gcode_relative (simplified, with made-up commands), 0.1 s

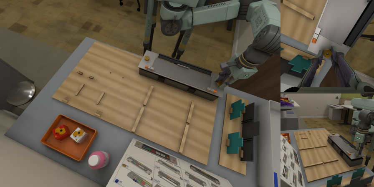R 529 293 112, 0 0 -100, -95 -31 0, 24. Base. Camera 920 -17 624, -42 -7 -90, -24 97 4

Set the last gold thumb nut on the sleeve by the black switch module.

G91 G1 X0.0 Y0.0 Z0.0 A0.1 B0.0 C-11.4 S21.0
